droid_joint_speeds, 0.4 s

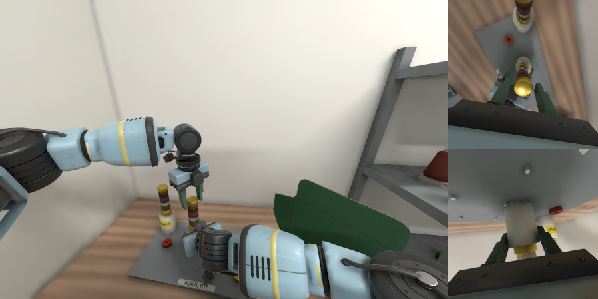R joints 111 -12 -106 75 -143 38 -111, 527 271 69, 51 64 -57, -78 63 0, 57. L joints -38 134 70 95 108 -88 -66, 528 272 204, 1 0 -100, 93 -37 1, 48. Torso joints 415. Base. Camera 197 34 522, 88 34 -34, 36 -93 0

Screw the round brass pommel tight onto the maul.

[0.00, 0.00, 0.00, 0.00, 0.00, 0.00, 0.00, 0.57, 0.13, 0.05, -0.20, -0.01, 0.08, 0.09, 2.02, 0.56, -0.001, 0.000, 0.000, 0.000]
